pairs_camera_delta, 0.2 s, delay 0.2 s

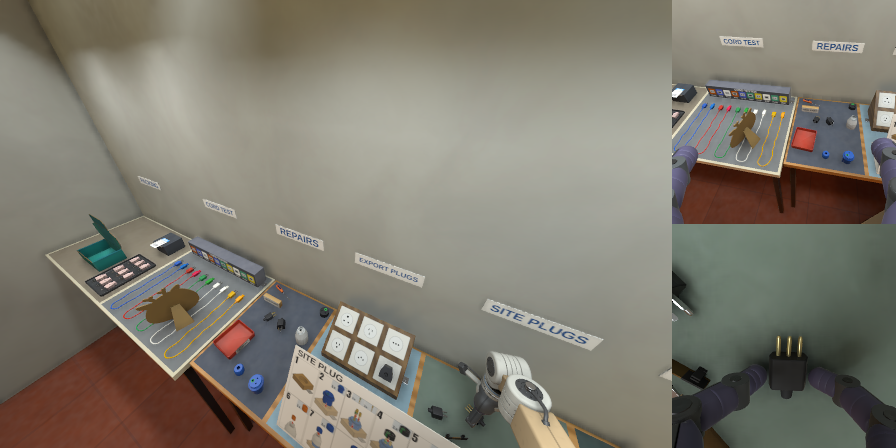R 394 534 622, 3 87 49, 86 -27 42, 31, tips 0 -21 145, 0 26 146. L -557 153 223, 24 -3 97, 96 16 -24, 126, tips 0 75 146, 0 -74 147. Base. Camera 805, 0 -84 -54

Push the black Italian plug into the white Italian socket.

R: position x=+5 y=+1 z=-5 rotation rx=+23.8 ry=-7.7 rz=+11.6 grip=+15 thumb thumb_x=+0 thumb_y=-10 thumb_z=+0 index index_x=+0 index_y=+5 index_z=+0 | L: position x=+0 y=+1 z=-1 | base forward=+0 left=+0 turn_left=+0.0
